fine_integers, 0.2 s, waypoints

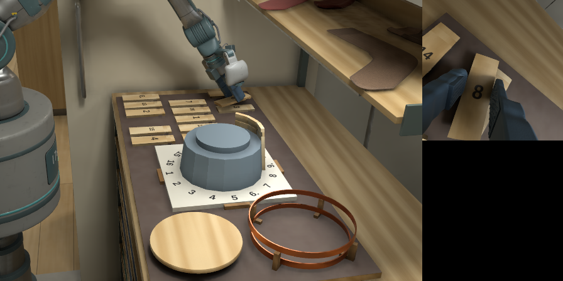R 699 276 56, 53 3 -84, 39 -89 22, 38. Base. Camera 347 -1234 701, 16 87 -46, 99 -15 5
69941,27639,5633,28436,6828,8355,3753,0,0,0

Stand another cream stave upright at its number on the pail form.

70081,26031,6225,28022,9278,8820,2774,83,-33,-1
